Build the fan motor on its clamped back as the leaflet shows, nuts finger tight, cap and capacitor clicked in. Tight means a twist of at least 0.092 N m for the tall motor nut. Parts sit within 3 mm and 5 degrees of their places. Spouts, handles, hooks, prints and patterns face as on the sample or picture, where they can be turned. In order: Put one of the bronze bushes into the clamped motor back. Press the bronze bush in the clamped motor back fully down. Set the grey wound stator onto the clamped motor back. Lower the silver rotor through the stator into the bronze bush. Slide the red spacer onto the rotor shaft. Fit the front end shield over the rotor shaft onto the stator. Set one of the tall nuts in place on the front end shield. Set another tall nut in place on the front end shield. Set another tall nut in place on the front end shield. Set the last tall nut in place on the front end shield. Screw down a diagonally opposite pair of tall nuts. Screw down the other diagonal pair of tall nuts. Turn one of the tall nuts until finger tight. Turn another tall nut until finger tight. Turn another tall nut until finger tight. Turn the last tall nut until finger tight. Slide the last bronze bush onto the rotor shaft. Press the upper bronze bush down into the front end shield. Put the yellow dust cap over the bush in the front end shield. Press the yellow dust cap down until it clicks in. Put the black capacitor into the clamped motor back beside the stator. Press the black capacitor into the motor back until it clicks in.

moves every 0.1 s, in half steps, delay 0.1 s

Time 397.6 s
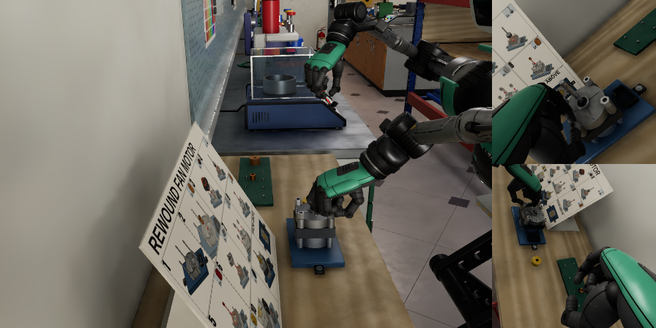C522 R550566512501600500428500431008t517530607i518564608m506543574r490540566l479539559e631553567 L540605433492599507598509484001t518465606i518442609m506456565r490459557l478460552e578529345

L502500500504450498500t500503501i500498500
L500500500507416493500t500504500i499495499m500500501r500500501l501500501e463490573
L500500502507400493500t500502500m500500505r500500503l501501502
L502498502507398493500t500501500i500497499m500500506r500500504l500500505e465500589
L504498501507398491500m500500506l500500504
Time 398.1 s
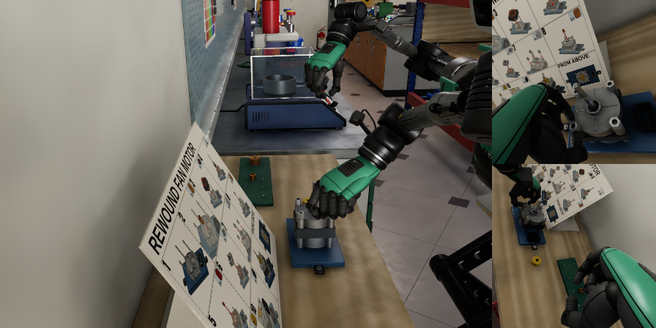C522 R550566512500600500428500431008t517530607i518564608m506543574r490540566l479539559e631553567 L540605433492599507589504546008t518470606i518436608m506457568r491459560l479461554e571528358

L502498502507404491500i500501500m500500504
L502500502503438496500r500500502l500500502
Lm500500502
Lr500500502l500500502
Lr499500502
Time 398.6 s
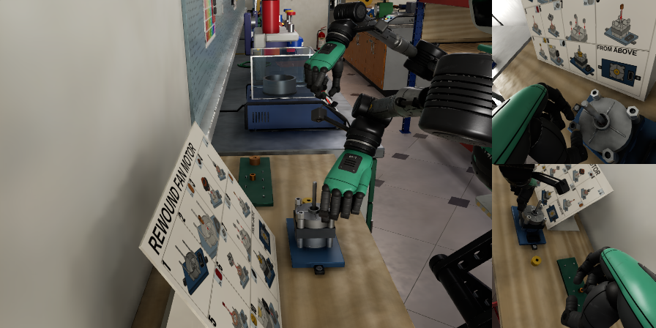C522 R550566512501600500428500431008t517530607i518564608m506543574r490540566l479539559e631553567 L541605433492599507551499586008t518470607i518436608m506457574r491459564l478461559e566531372

Lt499497500i500503500
Lt500495500i501505500
Li501505500r500500501
Lt500497500i501506500
L500500500500502500500t500503500i501506500
